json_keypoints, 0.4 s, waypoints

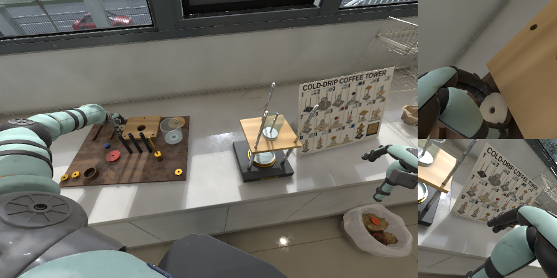R 398 -225 1054, 0 0 -100, 100 0 0, 81, tips 13 -10 103, 18 89 104, 3 90 105. L 475 683 804, 0 -1 -100, -87 -49 1, 41, tips 13 -13 105, 20 -66 105, 5 -67 105. Base. Head 22 45. Camera 122 32 1384, 58 27 -77, 37 -93 -4
{"right": {"points": [398.5, -225.6, 1173.5, 348.1, -225.2, 1053.6, 448.7, -225.4, 1053.5], "thumb": [12.7, -10.4, 103.3], "index": [17.8, 89.0, 104.3], "middle": [3.4, 89.6, 105.3]}, "left": {"points": [475.2, 684.1, 923.7, 448.3, 668.1, 803.8, 501.5, 698.2, 803.5], "thumb": [12.7, -13.0, 104.5], "index": [20.3, -66.4, 105.5], "middle": [5.2, -67.0, 105.1]}, "base": [0.0, 0.0, 0.000], "head": [0.386, 0.781]}

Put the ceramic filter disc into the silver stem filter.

{"right": {"points": [398.4, -224.9, 1173.8, 348.0, -224.9, 1053.8, 448.6, -224.9, 1053.7], "thumb": [12.6, -10.3, 103.3]}, "left": {"points": [472.7, 678.0, 968.2, 453.3, 665.6, 848.1, 493.6, 688.4, 848.2], "thumb": [13.8, -31.2, 100.6], "index": [19.2, -56.5, 104.3], "middle": [5.1, -56.7, 102.9]}, "base": [0.1, 0.2, 0.000]}
